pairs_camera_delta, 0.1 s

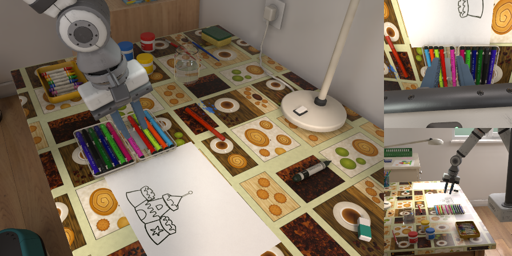R -112 -2 628, 18 67 72, -84 49 -24, 27. Camera 1263, 3 -76 -64

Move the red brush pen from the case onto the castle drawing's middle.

position x=-10 y=-6 z=+57 rotation rx=+2.5 ry=+2.3 rz=-2.6 grip=-10
